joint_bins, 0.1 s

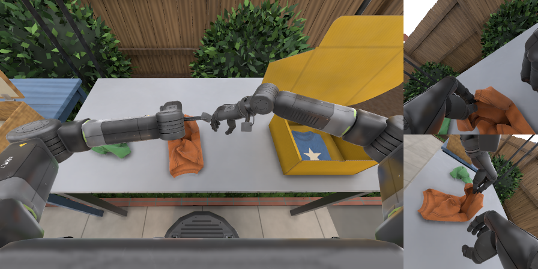R joints 69 43 -83 103 77 -49 -7, 451 -80 113, 0 0 -100, 42 91 0, 32, tips 15 24 124, 21 70 125, 4 70 125, -13 70 122, -27 72 109. L joints 64 32 -85 116 14 -93 91, 482 92 137, 24 4 -97, -95 -17 -25, 0, tips 16 -38 125, 21 -52 126, 4 -52 126, -12 -47 122, -28 -49 109. Torso joints 330. Base. Head 0 54. Camera 73 0 631, 57 0 -82, 0 -100 0

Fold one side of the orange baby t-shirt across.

128 128 128 128 128 128 128 84 128 128 128 128 128 128 128 128 128 128 128 128 128 128 128 125 127 124 135 118 121 132 0 128 128 128 128 128 128 128 128 128 128 128 128 128 128 128 128 128 128 128 128 128
